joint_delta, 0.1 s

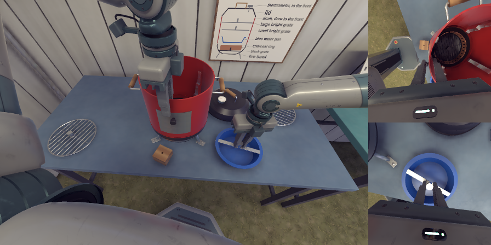R joints 99 32 -111 124 -93 72 72, 473 -116 61, 0 0 -100, 34 -94 0, 21. L joints 126 39 -100 135 118 -81 6, 390 148 281, 1 0 -100, 100 8 1, 24. Torso joints 583. Camera 127 21 581, 59 17 -79, 28 -96 0

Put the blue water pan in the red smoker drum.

R503501502501504502499479 L505500503498505497498500
